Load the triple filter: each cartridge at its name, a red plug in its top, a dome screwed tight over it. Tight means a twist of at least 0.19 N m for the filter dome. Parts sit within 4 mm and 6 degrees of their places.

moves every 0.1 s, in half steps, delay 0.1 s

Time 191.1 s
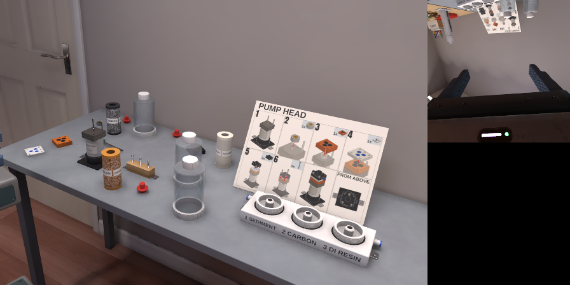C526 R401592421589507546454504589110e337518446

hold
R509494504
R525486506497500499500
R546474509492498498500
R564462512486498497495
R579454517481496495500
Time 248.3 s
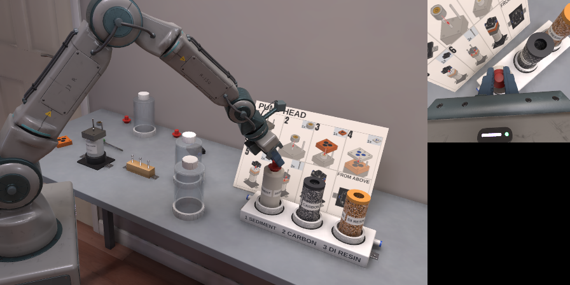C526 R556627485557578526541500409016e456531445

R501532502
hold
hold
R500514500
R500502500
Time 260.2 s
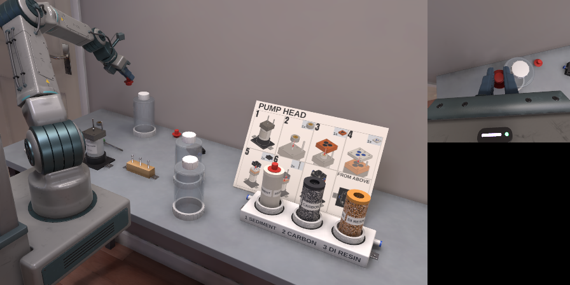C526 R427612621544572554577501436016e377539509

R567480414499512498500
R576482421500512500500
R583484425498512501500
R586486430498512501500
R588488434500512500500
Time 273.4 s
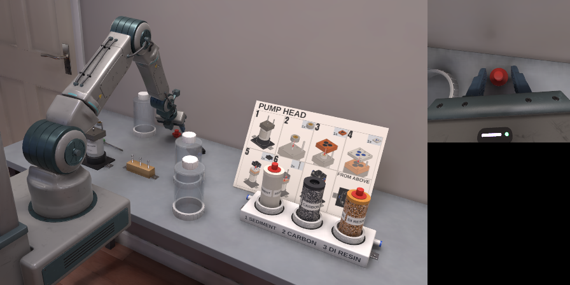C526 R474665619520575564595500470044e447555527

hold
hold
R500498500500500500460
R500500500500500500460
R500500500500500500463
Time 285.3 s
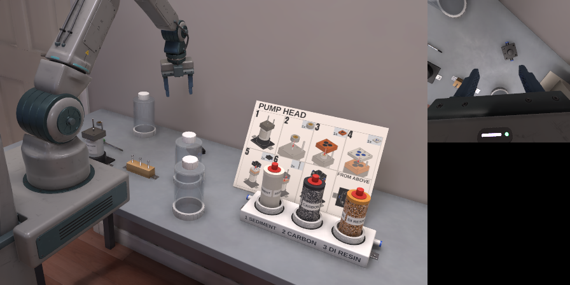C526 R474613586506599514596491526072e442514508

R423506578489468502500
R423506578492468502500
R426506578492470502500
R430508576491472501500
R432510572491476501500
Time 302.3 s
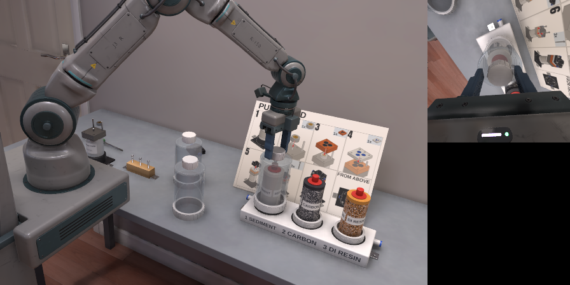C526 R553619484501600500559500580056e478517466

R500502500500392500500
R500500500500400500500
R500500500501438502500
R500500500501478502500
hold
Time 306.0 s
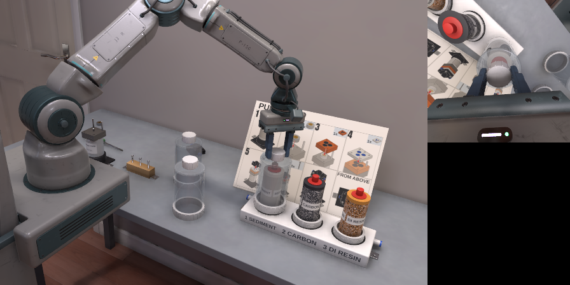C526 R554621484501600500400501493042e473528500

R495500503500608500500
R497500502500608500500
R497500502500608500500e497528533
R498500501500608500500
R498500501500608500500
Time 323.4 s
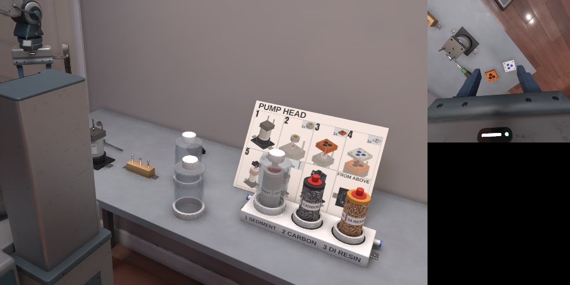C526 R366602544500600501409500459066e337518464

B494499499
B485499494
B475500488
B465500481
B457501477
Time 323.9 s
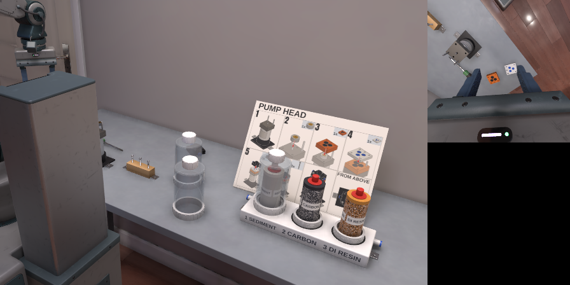C526 R376602540500600501408500460066e346518460

R504498500 B449501475
B443502473
B438502472
B434503472
B432503473
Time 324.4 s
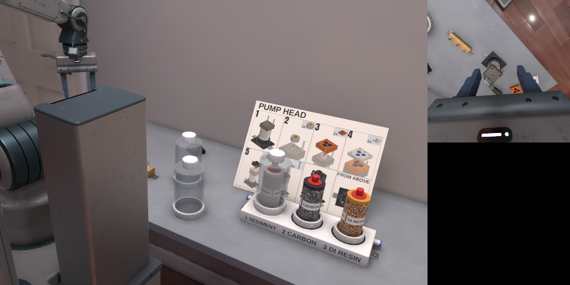C526 R414602526500600501405500467066e377518449

B431503473
B432503475
B435503477
B439503480
B444502483
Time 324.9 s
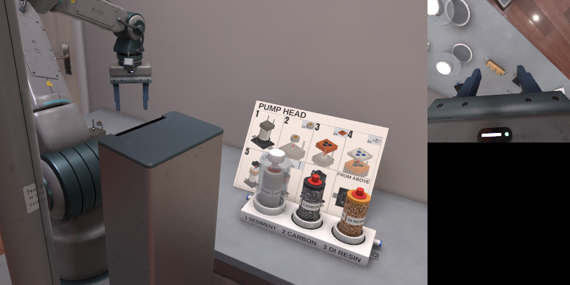C526 R456602506500600501403500477066e412518434

R497500499 B451502486
B459502488
B468502490
B477501495
B487501499
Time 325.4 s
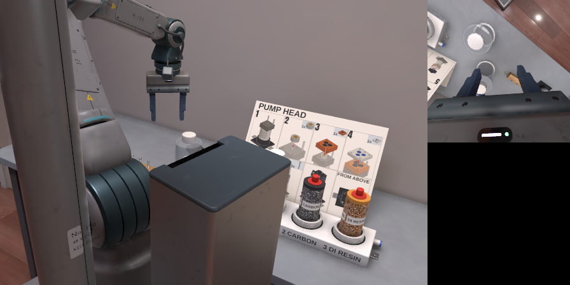C526 R478602493500600501402500482066e431518423

hold
hold
hold
hold
hold
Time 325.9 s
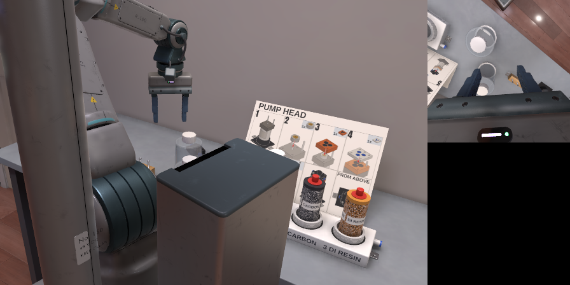C526 R478602493500600501402500481066e431518422

hold
hold
R500500500
hold
hold
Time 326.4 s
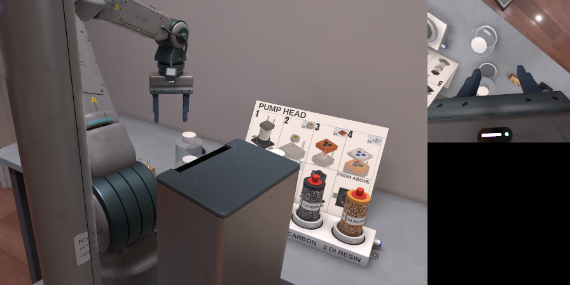C526 R479602493500600501402500481066e431518422

R516510492500486500500 B500500500
R532518487500470500500
R538522486500444500500
R535522488500420500503
R528522488500410500500
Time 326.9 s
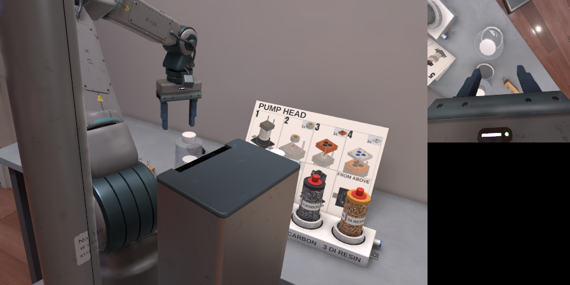C526 R486606490500600501417501445066e439514423

R524522490500408500505
R523524491500408500500
R521526492500408500500
R519532493500408500500
R516534495500414500500
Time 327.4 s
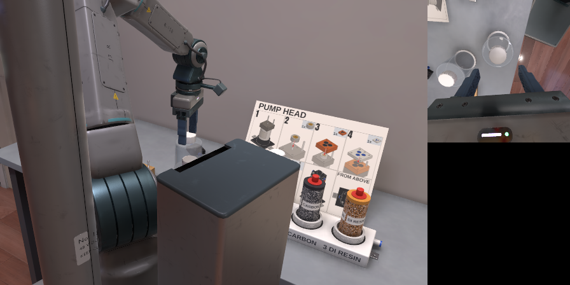C526 R492614488500600501488501401071e451510423

R510532496500438500500
R503524498500464500500
R501514497500484500500
hold
R500500500
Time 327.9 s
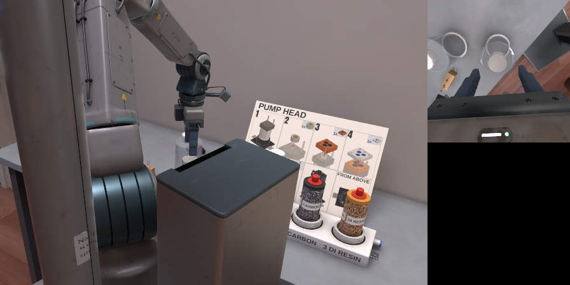C526 R493619487500600501520501402071e454511425

R500500500500500500500
R500500500
hold
Re511496498
Re529490494
R500500500e541486491
Re543486490
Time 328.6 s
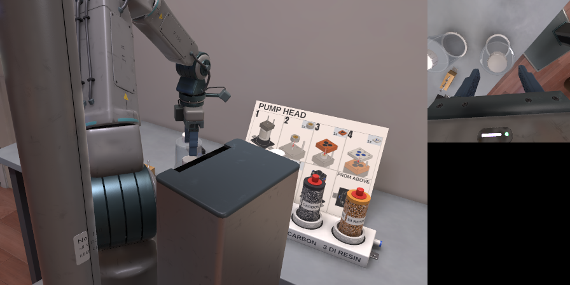C526 R493619487500600501520501402071e460509424

Re541488491
Re541490491
Re532494494
hold
R498500501
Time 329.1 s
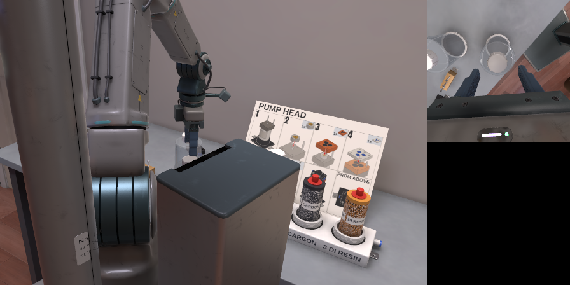C526 R493619487500600501520501402071e468506422

hold
hold
hold
R501518502
R502536503
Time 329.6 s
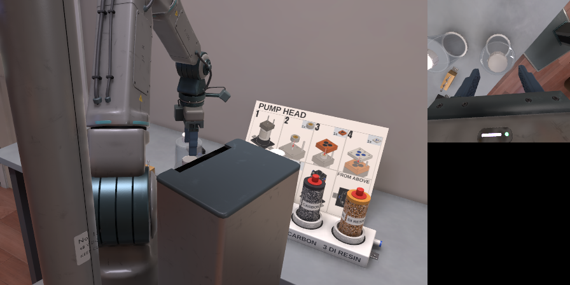C526 R493620487500600502520501402071e468507423

R503546505
R502544503
R500536500
R500528500
R500518500
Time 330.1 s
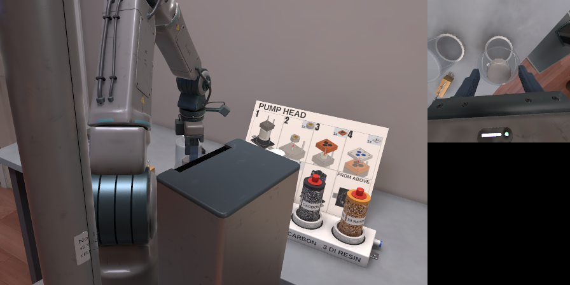C526 R494631488500600501520501402071e469512429

R500510500
R500504500
hold
hold
R500498500500500500463
hold
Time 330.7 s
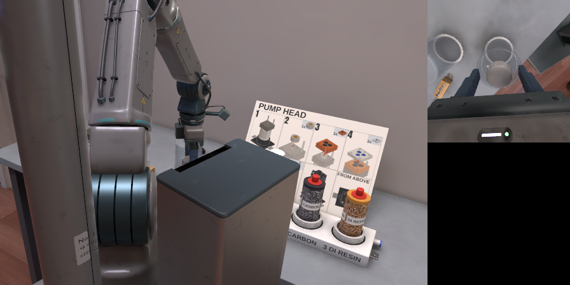C526 R494632488500600501520501402071e469512430

R500500500
hold
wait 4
R502480496
R509458492500498500500
R525438480500486500500
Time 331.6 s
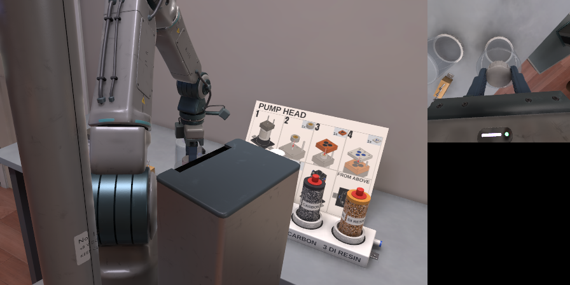C526 R494630488500600501520501402042e469510427

R541428468500472500500
R557428455500456500500
R566434447500442500500
R571442444500432500500
R576446444500426500500
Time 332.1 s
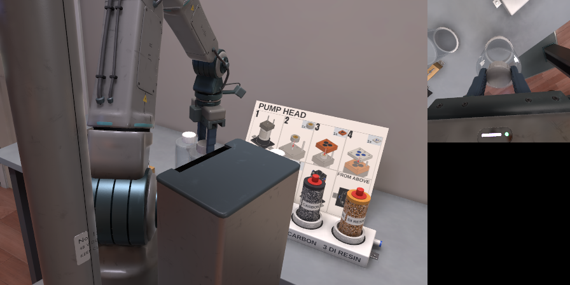C526 R508612476500600501555501417042e477500411

R579448445500420500500
R580450446500416500500
R583450451500412500500
R583448456500410500500
R584446460500408500500
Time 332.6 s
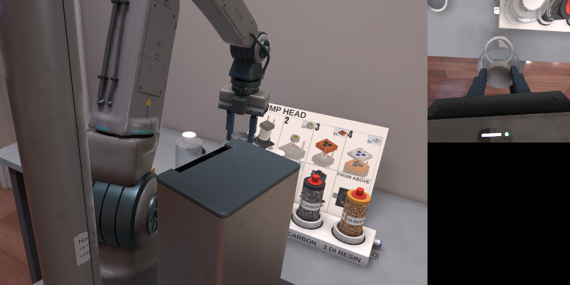C526 R529598461500600501598501479042e485496399

R585442466502406499500
R589440476502406499500
R589440485500406500500
R590442494500406500500
R593444499502408499500
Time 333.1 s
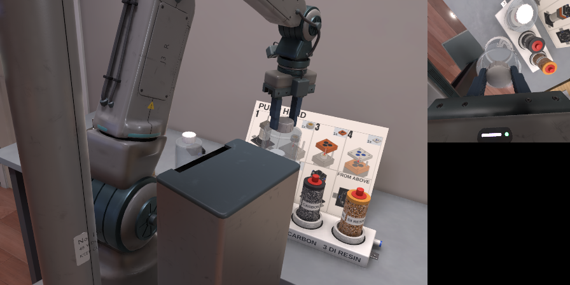C526 R553582454499600501579500562042e493497397

R597452506502410499500
R602464510502414499500
R605482510502418499500
R606498508502422499500
R601510504502430499500
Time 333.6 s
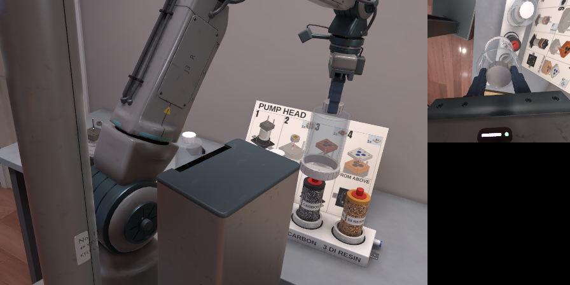C526 R580573455499600501510499600042e512507405

R595520502502440499500
R578526501502454499500
R559528501502464499500
R538524500502476499500
R521520499500488500500
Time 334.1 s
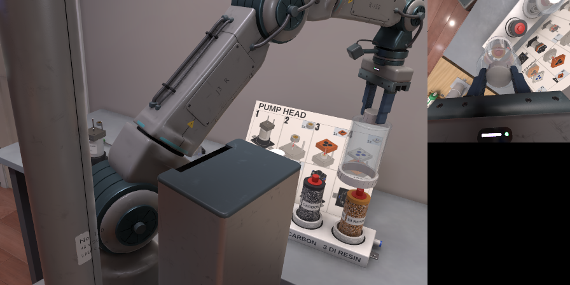C526 R602579455500600501464499593042e528519408

R507510500
hold
hold
hold
R500520500
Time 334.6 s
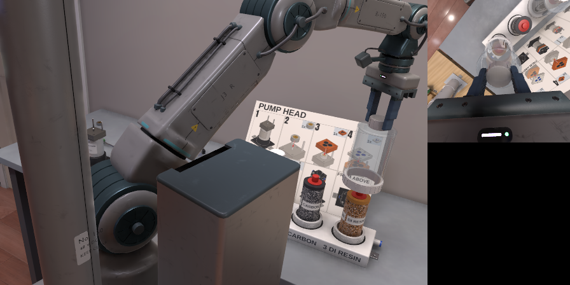C526 R603582455499600501461499592042e529521409

R498542501501500497500
R498558501
R498560501
R498566501
R499566503e517512497
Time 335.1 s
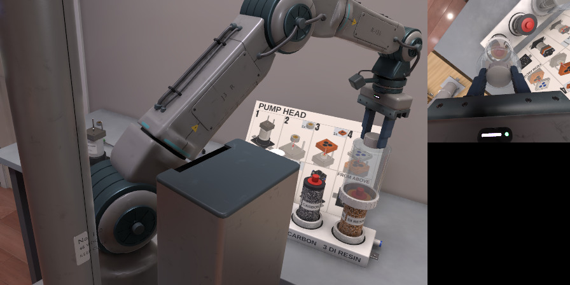C526 R603597455501600501461499592042e529522410

R498562501499500498500e520512490
R499558498e517514494
R500550500e517514497
R500540500e517512494
R500526500e513508494
